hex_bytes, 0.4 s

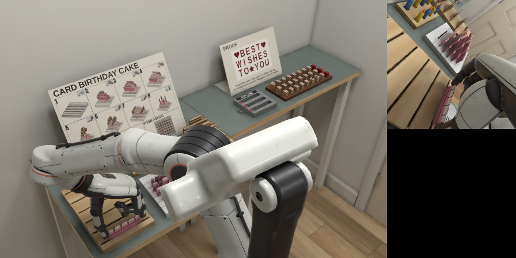R -188 916 744, 16 96 -21, 78 0 62, 64, tips 21 8 177, 21 124 178, 9 62 102, -14 57 91, -30 56 82. Base. Camera 973, 0 62 78, 100 0 0

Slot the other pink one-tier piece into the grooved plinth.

7AB83567F8047FF81BA477F88147FA7FA7ED7FB8038017C68028037C08098107D3800800800
